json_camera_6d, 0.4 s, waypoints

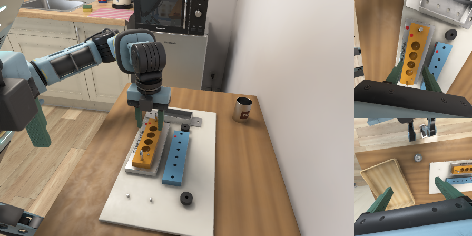R -180 63 251, -5 80 60, 0 -60 80, 110. L -80 19 679, -5 80 59, 99 13 -9, 52. Base. Camera 529, 5 -80 -60
{"right": {"position": [-0.180, 0.063, 0.251], "rotation": [-0.999, -0.043, -0.028, 0.004, -0.601, 0.799], "gripper": 0.110}, "left": {"position": [-0.080, 0.019, 0.679], "rotation": [0.152, -0.581, 0.800, 0.987, 0.128, -0.094], "gripper": 0.052}, "base": [0.000, 0.000, 0.000]}

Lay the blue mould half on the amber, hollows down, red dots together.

{"right": {"position": [-0.180, 0.063, 0.251], "rotation": [-0.999, -0.043, -0.028, 0.004, -0.601, 0.799], "gripper": 0.110}, "left": {"position": [-0.015, 0.057, 0.665], "rotation": [0.152, -0.587, 0.795, 0.987, 0.133, -0.091], "gripper": 0.064}, "base": [0.000, 0.000, 0.000]}
